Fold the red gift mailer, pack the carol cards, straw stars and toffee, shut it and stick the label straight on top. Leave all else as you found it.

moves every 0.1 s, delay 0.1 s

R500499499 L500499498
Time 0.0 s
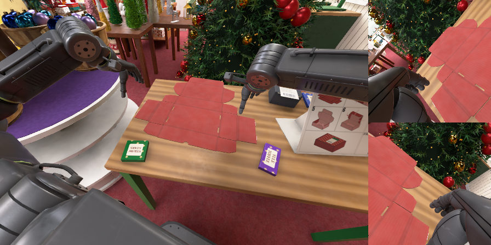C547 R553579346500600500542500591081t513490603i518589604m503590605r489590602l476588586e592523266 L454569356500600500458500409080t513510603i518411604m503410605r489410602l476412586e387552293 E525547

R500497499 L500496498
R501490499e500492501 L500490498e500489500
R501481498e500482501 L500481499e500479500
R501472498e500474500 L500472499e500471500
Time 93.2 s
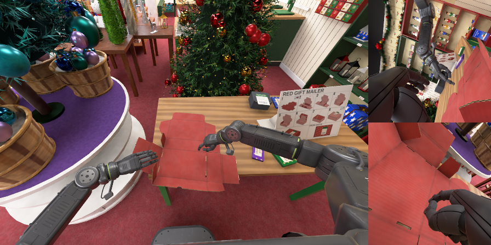C549 R534655337510599499407510536000t528566580i525593601m504534554r491532549l481532546e604584283 L463638314544573553417555493080t513511603i518411604m504410605r489410602l477412586e400613225 E497549

R550517506501515499500 L549518539487503507500
R551516505502515499500 L553522531485503509500
R551515503502515499500 L554526522483503510500
R550514502503516499500 L555530513481502512500
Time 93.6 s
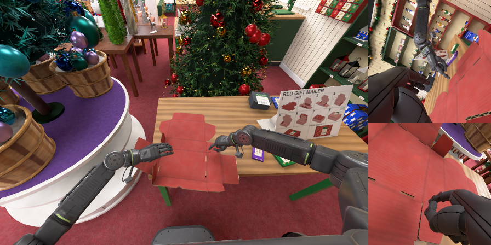C549 R551661339511599498415510552000t528566579i525593602m504534554r491532549l481532546e609583276 L479646326539584538412546488080t512510603i518411604m504410605r489410602l477412586e408617245 E497549

R547512501503515499500 L555532507481502513500
R533508501502510499500 L553530504483501513500
R517504500501505500500 L549526504486501512500
L533522503490501510500
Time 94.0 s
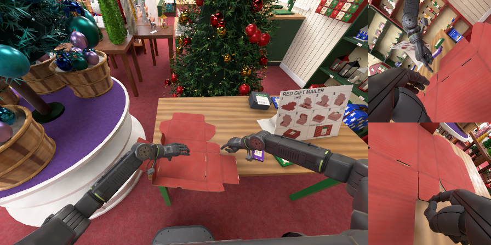C549 R565665340511599499424509565000t528566579i525593602m504534554r491532549l481532546e612582272 L497657328527595518406530482080t512510603i518411604m504410605r489410602l477412586e423619259 E497549

L517519502493501509500
L505518500495500509500
L501518499494499510500
L501519500493497512500
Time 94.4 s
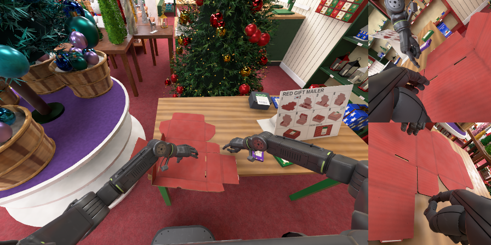C549 R566666340511599499425509565000t528566579i525593602m504534554r491532549l481532546e612582271 L504665329516598509404517480080t512510603i518411604m504410605r489410602l477412586e430619264 E497549

L501518500493496513500
L501513500495496510500
hold
L497508498t502498501
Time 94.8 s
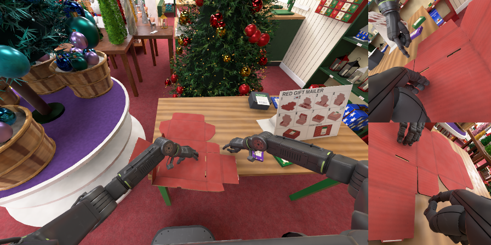C549 R566666340511599499425509565000t528566579i525593602m504534554r491532549l481532546e612583272 L504669330502600502403503475080t511512602i518411604m504410604r489410602l477412586e433618269 E497549

Lt503498501m499501502
Lt503497501
hold
Lt504497501m498502502
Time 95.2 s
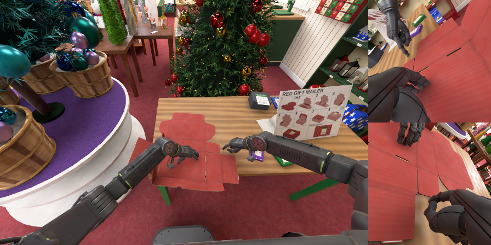C549 R566666341511599499425509565000t528566579i525593602m504534554r491532549l481532546e612583272 L504669330503600502403503475080t511512603i518411604m504409604r489410602l477412586e433618269 E497549

R499499501 Lm498502502
hold
R499499501 Lm498503502
Lt505496501
Lm498503502
Lt505496502
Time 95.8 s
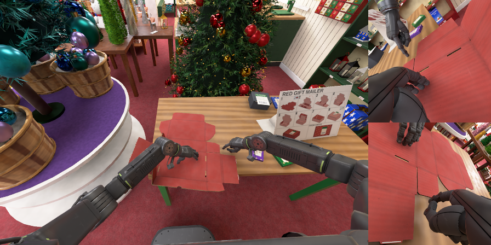C549 R566665341511599499425509565000t528566579i525593602m504534554r491532549l481532546e612583273 L504669330503600502403503475080t511512602i518411604m504409605r489410602l477412586e433618269 E497549

Lt505495502m497504503
Lt506495502
hold
Lm497505502
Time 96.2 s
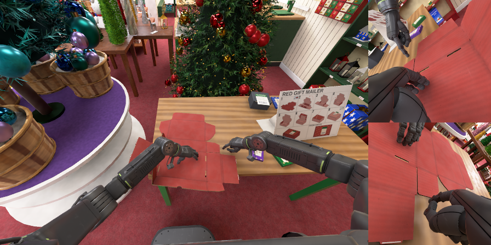C549 R566665341511599499425509565000t528566579i525593602m504534554r491532549l481532546e612583273 L504668330503600502403504476080t512511603i518411604m504409606r489410602l477412586e433618269 E497549

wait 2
Lt506495501
hold
Lm496506501
Lt506494502
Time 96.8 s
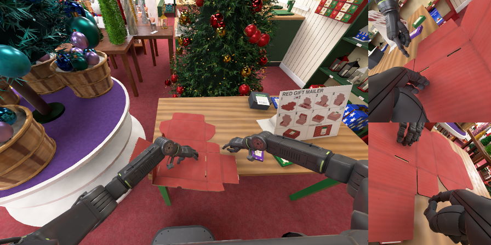C549 R566665341511599499425509565000t528566579i525593602m504534554r491532549l481532546e612583273 L504668330503600502403504476080t512511603i518411604m504409606r489410602l477412586e433618269 E497549

Lt506493502
hold
Lt507494501
hold
Lt506496501m497507502
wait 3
Lt506496501m496508502
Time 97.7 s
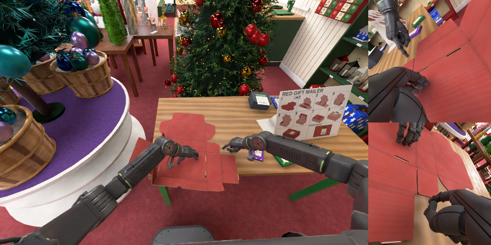C549 R566665341511599499425509565000t528566579i525593602m504534554r491532549l481532546e612583273 L504668330503600502403503476080t513511603i518411604m503409605r489410602l477412586e433618269 E497549

hold
hold
hold
hold
Lm497509502
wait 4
Lt506496500
Lm497510502
hold
Lt506496501
Lt505496501m497510503
hold
Lt504496501
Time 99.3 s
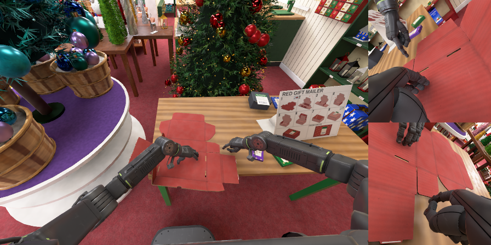C549 R566665341511599499425509565000t528566579i525593602m504534554r491532549l481532546e612583273 L504668330503600502403503476080t514511602i518411604m503410605r489410602l477412586e433618269 E497549

hold
Lt503496500m497510502
R499501500
R497506499 Lt502496501
R494512499500501500500
R492511500 Lt502496501
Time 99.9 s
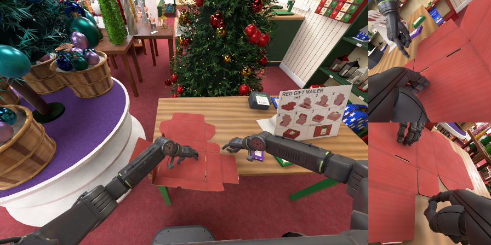C549 R565667341511599499425509565000t528566579i525593602m504534554r491532549l481532546e611584273 L504668330503600502403504476080t514511602i518411604m503410605r489410602l477412586e433618269 E497549

R490506500
R488502501i500501499
R489501501
R492499500500500504500i500501499
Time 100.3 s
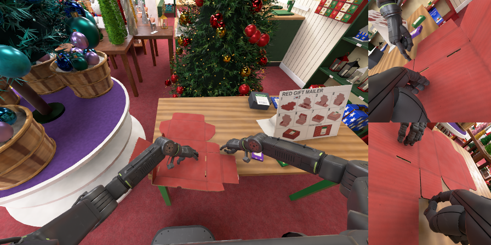C549 R562668341511599499426509566000t528566579i523590603m504534554r491532549l481532546e610585274 L504668330503600502403503476080t514510602i518411604m503410605r489410602l477412586e433618269 E497549

R496498500500500509500
R497494500501500511500 Lm498510502
R497489500501499510500i503507498
R494486501501499509500i504508497
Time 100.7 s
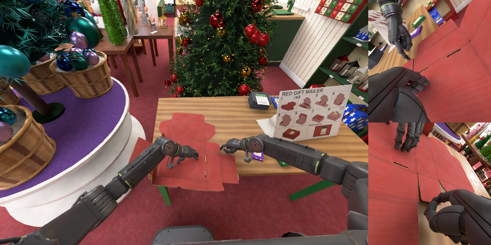C549 R561667341500600500425500566000t528566579i521587603m504534554r491532549l481532546e610585272 L504668330503600502403503476080t514510602i518411604m503410605r489410602l477412586e433618269 E497549

R492484501501499509500
R490483501501500509500i505507497 Lm499510501
R490484501501500508500i506510496 Lt501496500
R502493499i506512496e504496497
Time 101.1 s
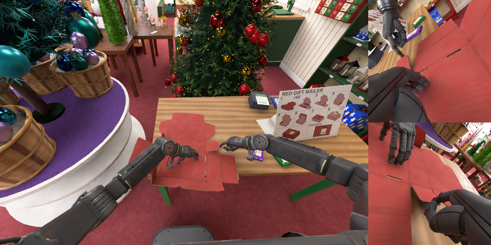C549 R558661342490600501426492567000t528566579i522587603m504534554r491532549l481532546e612584271 L504668330503600502403503475080t514510602i518411604m503410605r489410602l477412586e433618269 E497549

R514506498500500500500i507511496e503499496 Lt501496501
R520522497500500497500i505508497e499506497
R517531498500500496500 Lm499510502
R509525498500500497500i499500500 Lt501495501
